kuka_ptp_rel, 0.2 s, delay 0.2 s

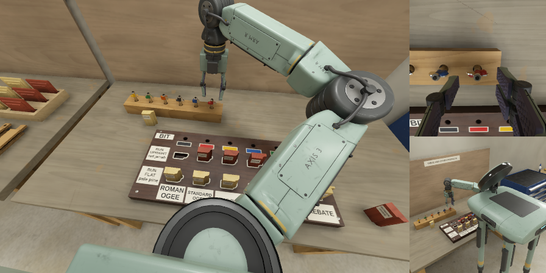R joints 44 107 -75 96 -71 102 56, 718 55 126, 0 0 -100, 0 -100 0, 52. Torso joints 609. Base. Head 9 52. Camera 231 11 472, 61 9 -78, 15 -99 0

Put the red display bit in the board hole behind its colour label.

PTP_REL {A1 0.36, A2 -1.06, A3 -1.03, A4 1.23, A5 -1.01, A6 -1.16, A7 0.29}
